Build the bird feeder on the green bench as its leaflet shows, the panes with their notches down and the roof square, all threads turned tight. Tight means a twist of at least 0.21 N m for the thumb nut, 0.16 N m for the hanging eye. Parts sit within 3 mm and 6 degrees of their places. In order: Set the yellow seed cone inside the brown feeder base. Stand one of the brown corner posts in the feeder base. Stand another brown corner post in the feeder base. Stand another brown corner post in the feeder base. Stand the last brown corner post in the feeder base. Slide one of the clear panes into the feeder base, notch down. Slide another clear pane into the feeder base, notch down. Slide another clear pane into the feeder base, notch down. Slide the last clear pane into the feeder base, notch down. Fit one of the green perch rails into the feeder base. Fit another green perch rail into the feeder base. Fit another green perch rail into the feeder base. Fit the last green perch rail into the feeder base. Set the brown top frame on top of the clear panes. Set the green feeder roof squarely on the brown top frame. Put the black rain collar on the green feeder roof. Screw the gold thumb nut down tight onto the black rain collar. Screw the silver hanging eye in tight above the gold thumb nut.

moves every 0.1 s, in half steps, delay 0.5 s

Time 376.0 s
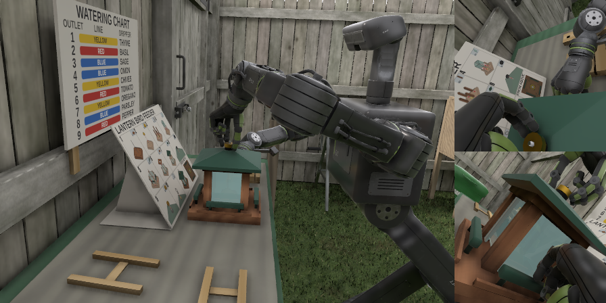C515 R510600518476582447466442426025t516519607i516575607m506543574r490541566l479539560e580571615 L507560492501600499564499423038t514480624i524427625m506427625r490460566l478460559e536512399

L500498500500400497500
L501500498498400499500t501496500i500504500m500505500e503476599
L501500498498398499500
L503500500500406497500t500496500i500504500m500505500
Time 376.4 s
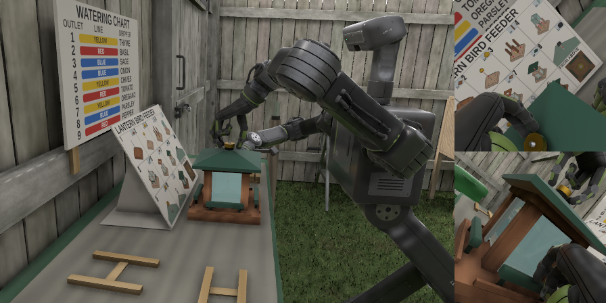C515 R510600518476582447466442426025t516519607i516575607m506543574r490541566l479539560e580571615 L507560492501600501599499484038t514480624i524427625m506427625r490460566l478460559e538499413

L503500500500424497500t500501500i500504500m500505500
L500500497500444500500i500504500m500505500
L500500497500472500500i500504500m500505500
Li500504500m500505500
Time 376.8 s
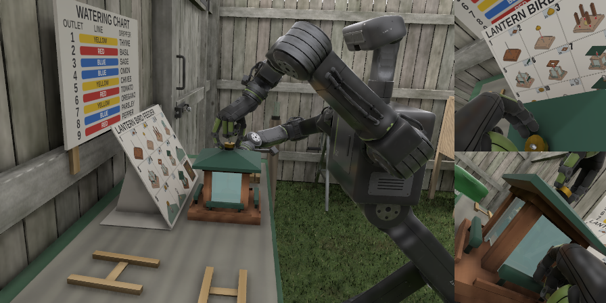C515 R510600518476582447466442426025t516519607i516575608m506543574r490541566l479539560e580571615 L506560492500600501583500556033t515478624i524429625m506430625r490460566l478460559e538494433

Li500504500m500502500
Li500505500m500499500
Lt501497500i499501500m500502499
L500500500501506498500t501492499i499503499m500505498r500500498l501500499
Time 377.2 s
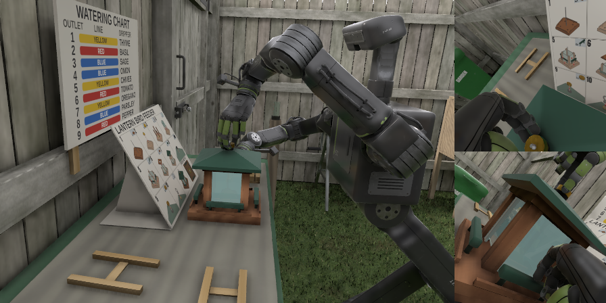C515 R510600518476582447466442426025t516519607i516575608m506543574r490541566l479539560e580571615 L507560492499600501544499590028t515478624i524434625m506436625r490460566l478460559e538496442

L500500500500526500500t501487498i499505498m499507498r500500497l501500497e504492485
L498500499500552500500i499506498r500500497
Ri501491500 L498500499500576500500i499507498m500506498r500500497l501500498
L497500500500592500500t500491498r500500497l500500498e502498426
L499500502500598500500t500489497l500500498
